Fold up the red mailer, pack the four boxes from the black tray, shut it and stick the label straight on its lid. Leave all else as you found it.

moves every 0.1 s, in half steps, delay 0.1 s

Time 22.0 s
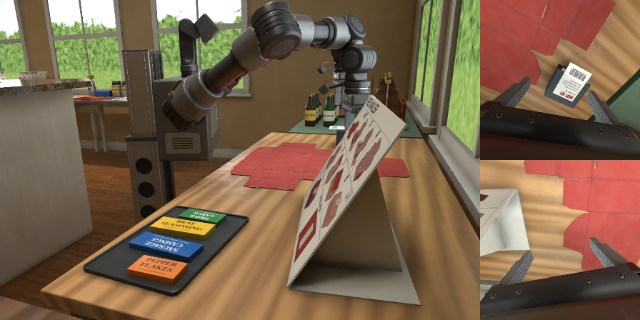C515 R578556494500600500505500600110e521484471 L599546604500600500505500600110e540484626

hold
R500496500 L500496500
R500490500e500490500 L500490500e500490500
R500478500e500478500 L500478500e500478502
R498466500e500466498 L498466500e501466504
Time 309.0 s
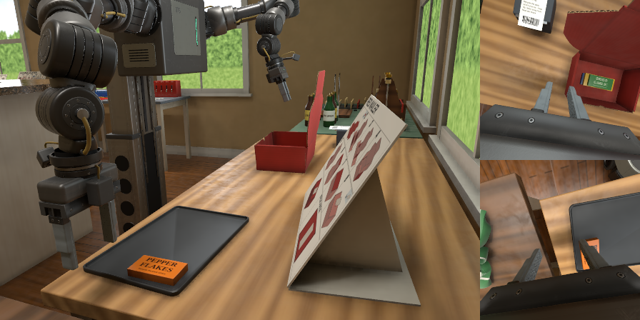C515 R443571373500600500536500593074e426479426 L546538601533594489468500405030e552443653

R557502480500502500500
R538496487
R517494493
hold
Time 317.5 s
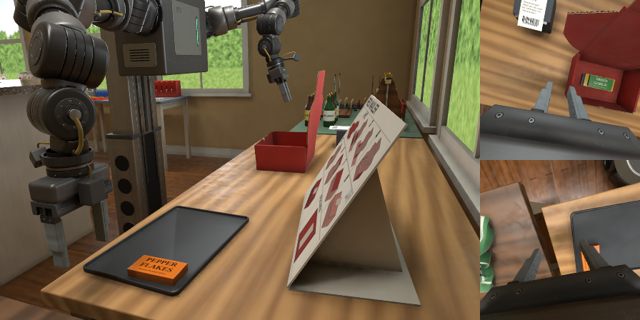C515 R433571377500600500536500593074e409473426 L546539601532594489468500405030e552443653

R462498515
hold
R502500502
hold
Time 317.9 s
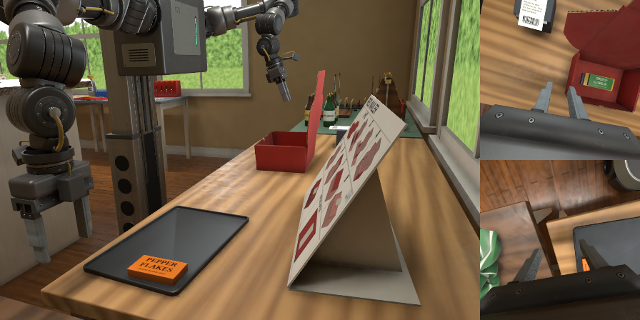C515 R428571379500600500536500593074e404470427 L546539601532594489468500405030e552443653

hold
R525498492
R551498481
R567500478
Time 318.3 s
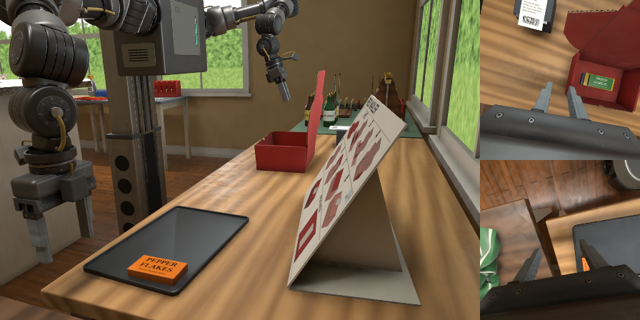C515 R432571377501600500536499593074e409473426 L546538602533594489468500405030e552443653

R558502482
R535500490
R511498496
hold
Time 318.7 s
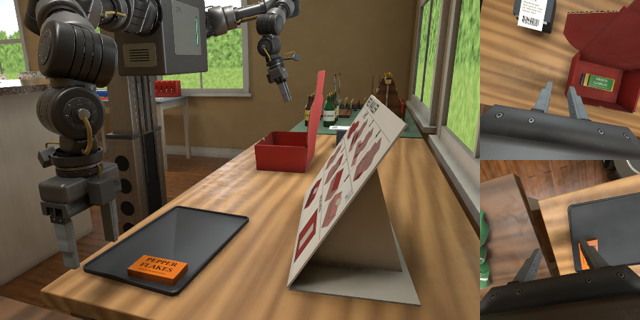C515 R440571375500600500536499593074e418476426 L547539601532594489468500405030e552443653

hold
hold
hold
hold
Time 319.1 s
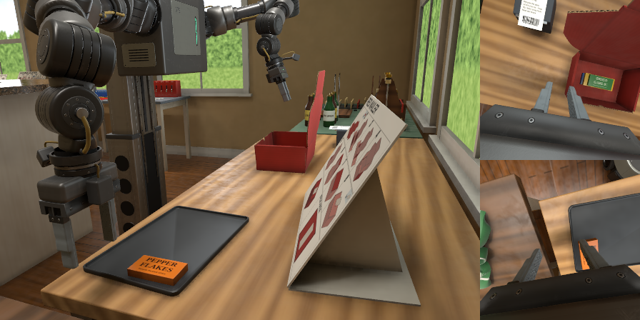C515 R440571375500600500536500593074e418476426 L546538601532594489468500405030e552443653

R500500500e502494500
hold
R502500500
hold
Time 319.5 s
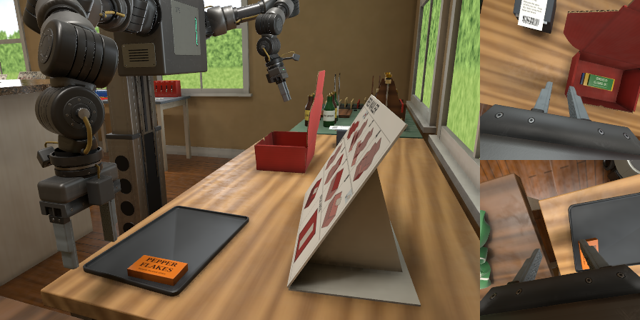C515 R440571375500600500536500593074e418475426 L546538601532594489468500405030e552443653

hold
R521500490
R540500483
R552502483
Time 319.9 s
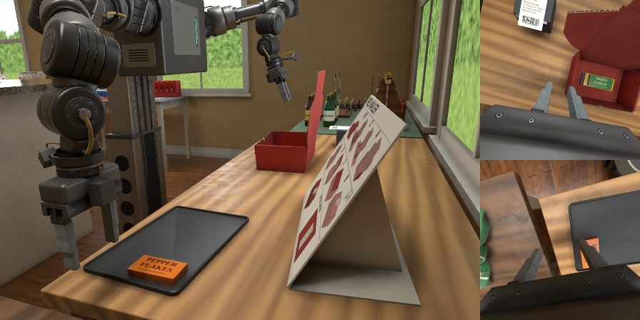C515 R444571373501600501536499593074e424477426 L546538601533594489468500405030e552443653

R544500484
R527500489
hold
hold
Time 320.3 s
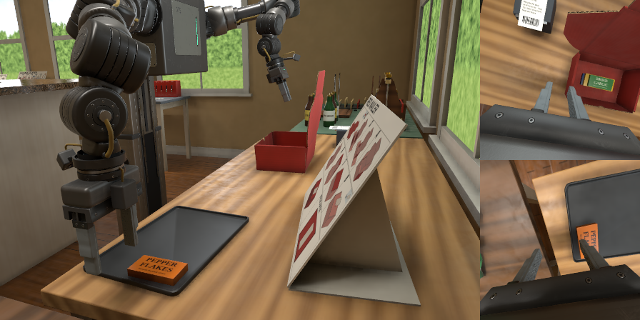C515 R450571371500600501536499593074e436481428 L547539601532594489468500405030e552443653

hold
hold
R468502514
R437500523
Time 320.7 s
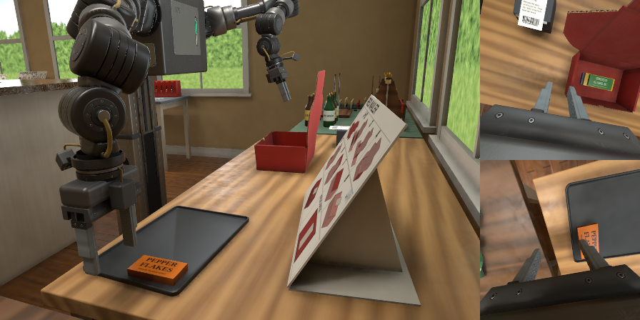C515 R448572372500600501535499593074e432480427 L547539601532594489468500405030e552443653

R421492524
R435492524
R460496517
hold
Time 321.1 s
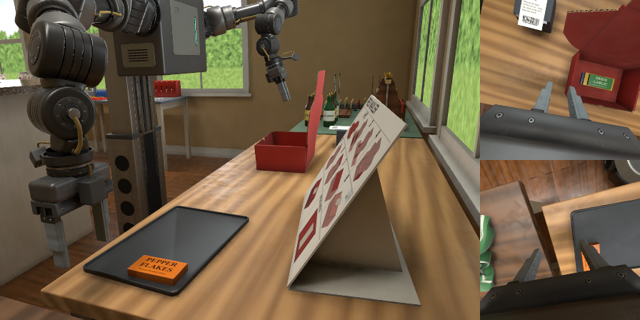C515 R435571376500600500536500593074e412474426 L546538601533594489468500405030e552443653

hold
hold
hold
hold
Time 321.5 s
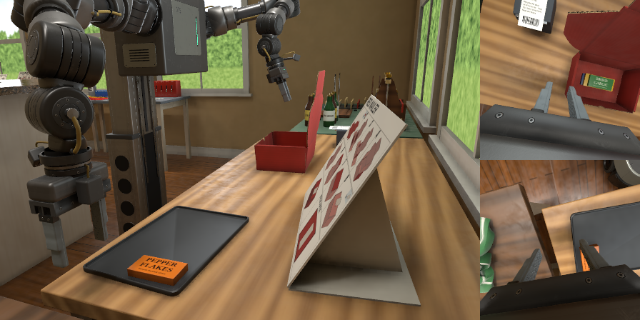C515 R436571376500600500536500593074e412474426 L546538601532594489468500405030e552443653

hold
R498498500
hold
hold
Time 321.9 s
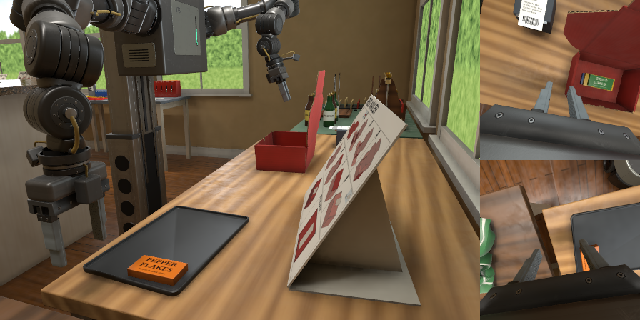C515 R435571376500600500536500593074e412474426 L546539601532594489468500405030e552443653

hold
R525500492
R552500483
R567502478
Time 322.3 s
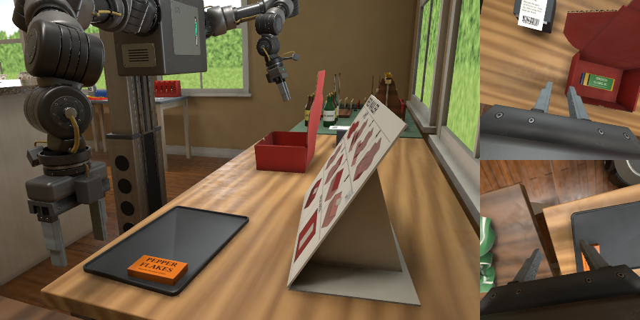C515 R439571374501600500536499593074e418476426 L546538601533594489468500405030e552443653

R557502480e592518504
R534500488e560510506
hold
R498500500498502500500
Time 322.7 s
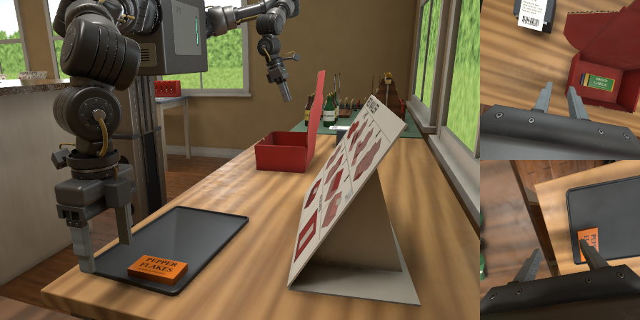C515 R447571372500600500536499593074e430479427 L547539601532594489468500405030e552443653

R498500500
hold
hold
hold
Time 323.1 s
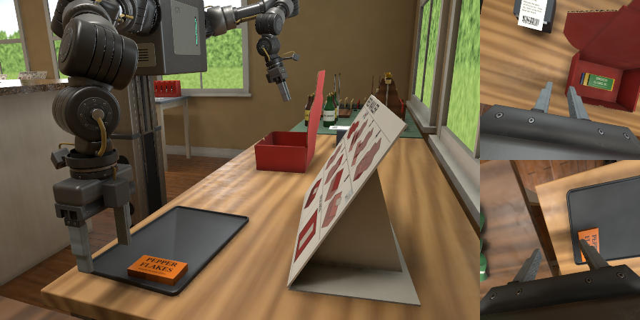C515 R447571372500600500536500593074e429479427 L546538601532594489468500405030e552443653

hold
R502498500
hold
hold
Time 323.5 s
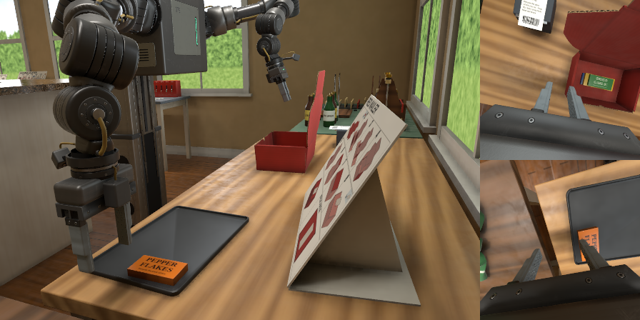C515 R447571371500600500536500593074e430479427 L546538601532594489468500405030e552443653

hold
hold
hold
R464502514
R431502526
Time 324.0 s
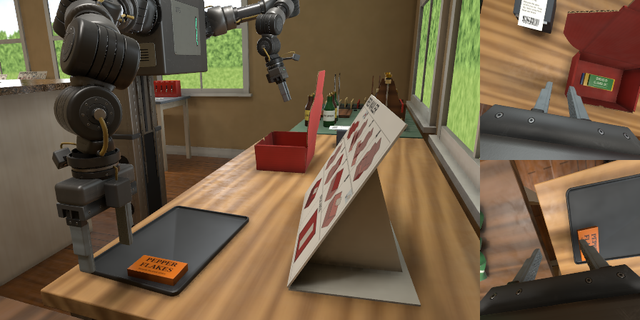C515 R447571372500600500536500593074e427478426 L546538601532594489468500405030e552443653

R416496529500498500500
R428496529
R456498518
R485498509
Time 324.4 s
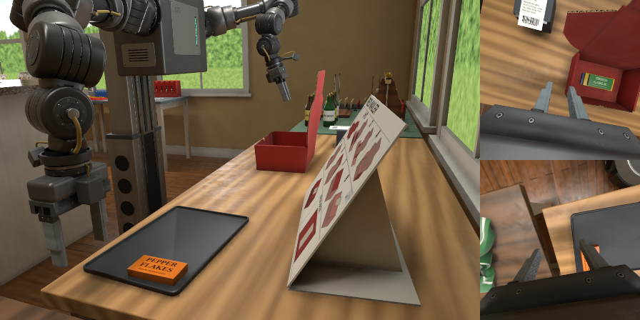C515 R432571377500600500535500594074e408472426 L546538601533594489468500405030e552443653

hold
R500500500
hold
hold
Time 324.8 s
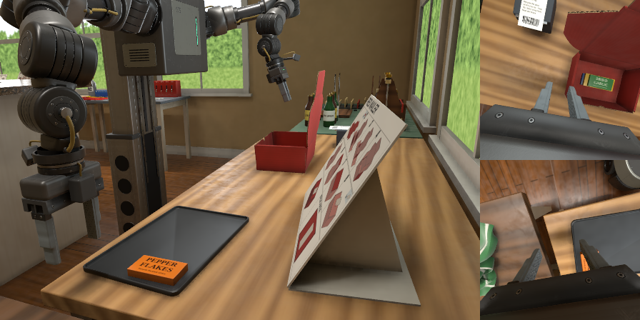C515 R432571378500600500535500594074e408472426 L547539601532594489468500405030e552443653

hold
R498500500
hold
R498500498
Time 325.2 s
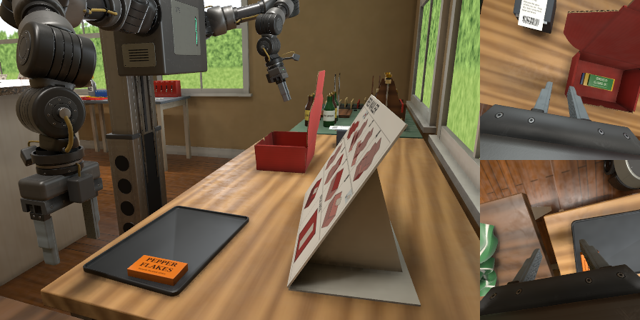C515 R432571378500600500535500594074e407472426 L546538601532594489468500405030e552443653

hold
hold
hold
R527500491
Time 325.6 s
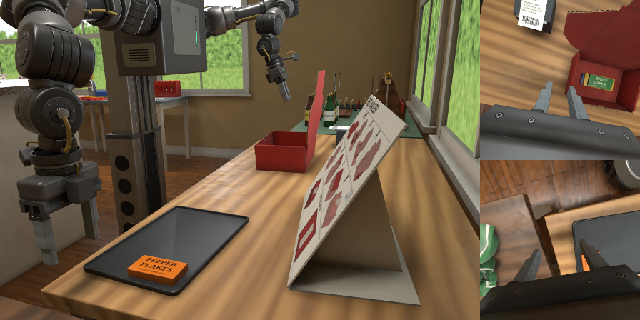C515 R431571377500600500535500594074e408472426 L546538601532594489468500405030e552443653

R551500481
R563500479
R553500480500502500500
R532498488
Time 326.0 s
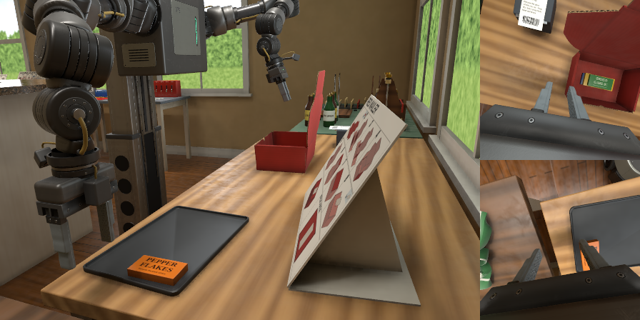C515 R442571374500600500536500593074e420477426 L547539601532594489468500405030e552443653

R511498496
hold
hold
hold
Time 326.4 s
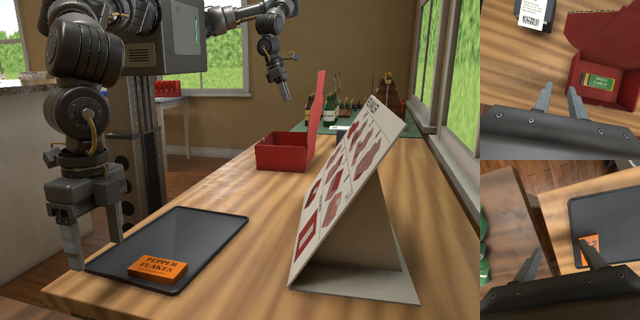C515 R443571373500600500536500593074e423478426 L546538601533594489468500405030e552443653

hold
hold
R502500500
hold
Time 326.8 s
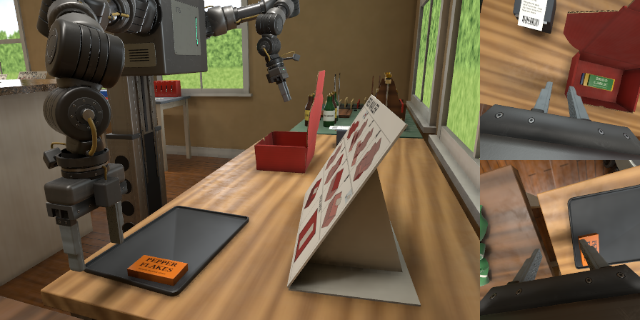C515 R443571373500600500536500593074e423478426 L546538601532594489468500405030e552443653

hold
hold
R472500513
R443498524
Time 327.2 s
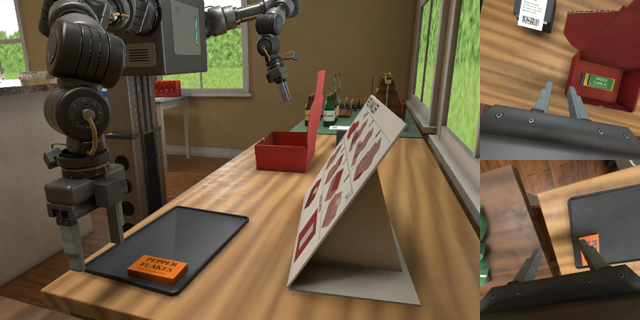C515 R442572374500600500536500593074e421477426 L547539601532594489468500405030e552443653

R426496527
R435496524
R462498517
hold
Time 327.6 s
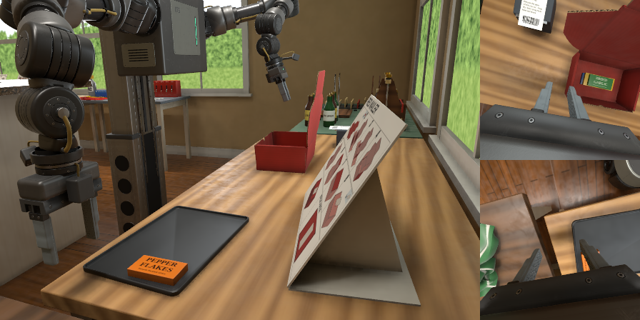C515 R430571378500600500536500593074e406472427 L546538601533594489468500405030e552443653

R502500502
hold
hold
hold
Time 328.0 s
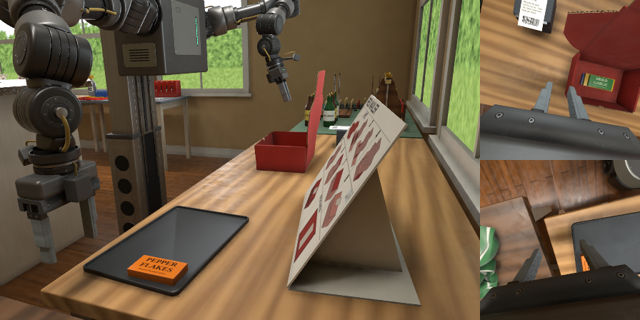C515 R430571378500600500536500593074e405472427 L546538601532594489468500405030e552443653

hold
R498500500
hold
hold
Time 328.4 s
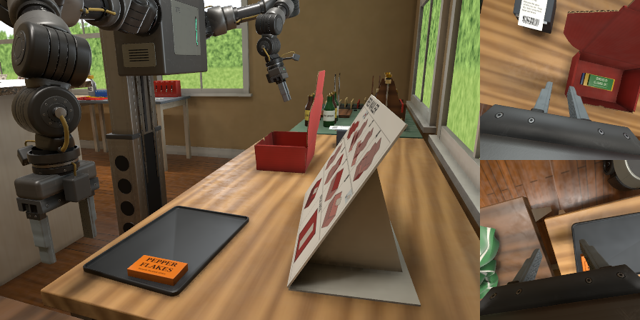C515 R430571378500600500536500593074e405472427 L546538601532594489468500405030e552443653

R498498500
hold
hold
R527500491
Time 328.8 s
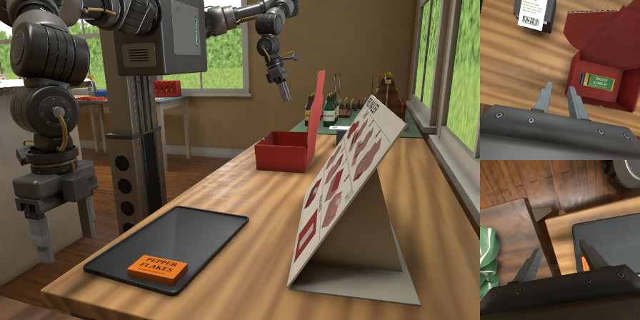C515 R430571378500600500536500593074e405471427 L546538601532594489468500405030e552443653

R553500480
R567500476
R555502478
R532500488
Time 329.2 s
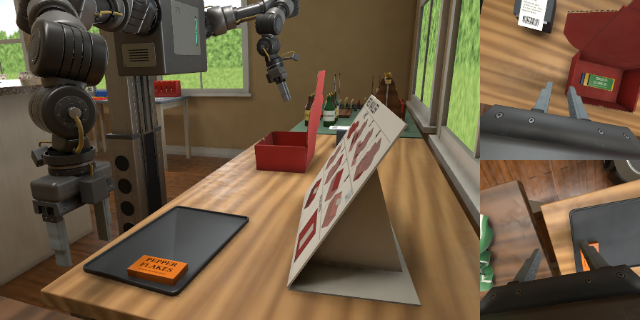C515 R440571374501600500536499593074e418477426 L546539601532594489468500405030e552443653

R511500496
hold
hold
hold
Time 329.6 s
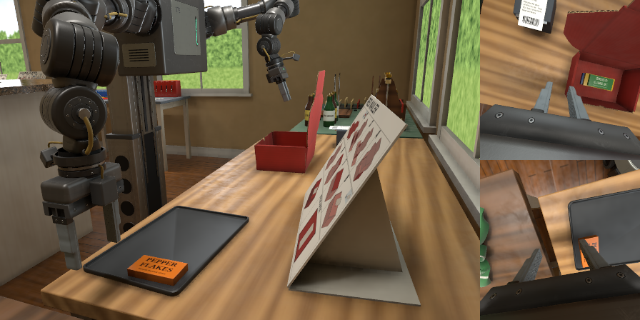C515 R442571374500600500536500593074e420478426 L546538601533594489468500405030e552443653

hold
hold
R502500500
hold
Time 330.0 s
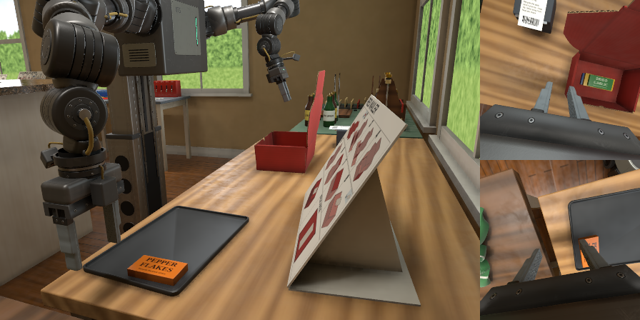C515 R442571374500600500536500593074e421478426 L546538601532594489468500405030e552443653

hold
hold
R471500511
R441500523
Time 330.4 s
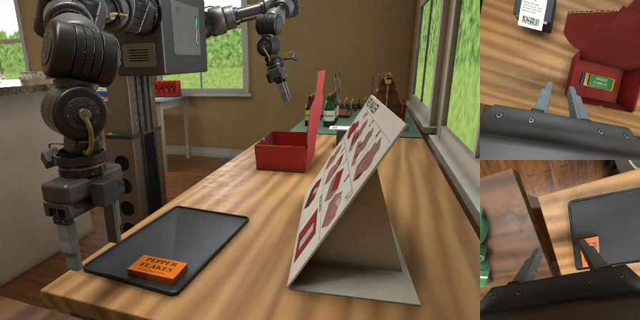C515 R441571374500600500536500593074e419477426 L547539601532594489468500405030e552443653

R426496527
R437496525
R464498514500498500500
R487500506
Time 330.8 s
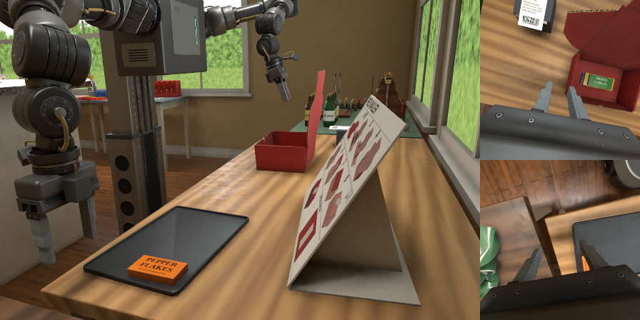C515 R428571378500600500536500593074e404471427 L546538601533594489468500405030e552443653

hold
hold
hold
hold
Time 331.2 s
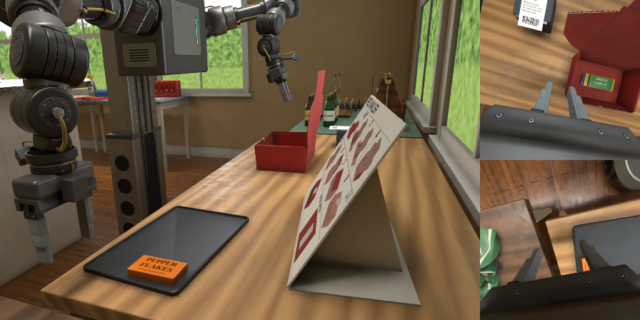C515 R429571379500600500535500594074e404471427 L546538601532594489468500405030e552443653

hold
R500498500
R498498500
hold
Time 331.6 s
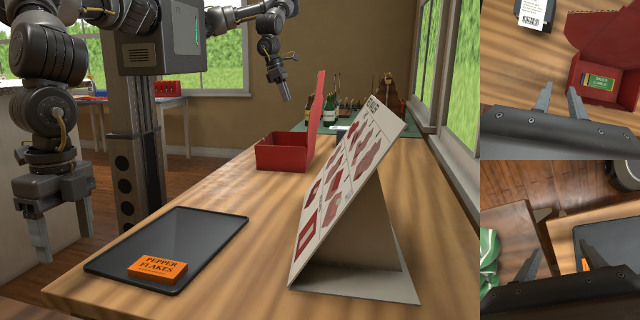C515 R429571379500600500535500594074e404471427 L546538601532594489468500405030e552443653

hold
hold
hold
R527500491
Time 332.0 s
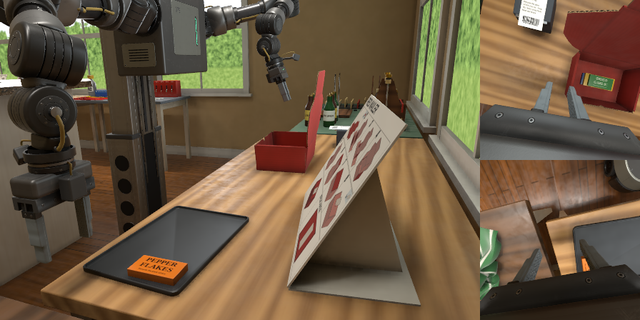C515 R428571379500600500535500594074e404471427 L546538601532594489468500405030e552443653

R553500480500502500500
R567502478e576528493
R557502480
R536500486
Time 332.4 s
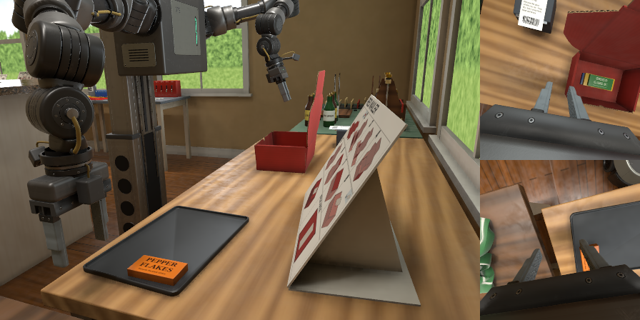C515 R439571375500600500536500593074e416476426 L546538601532594489468500405030e552443653

hold
R498498500
hold
hold
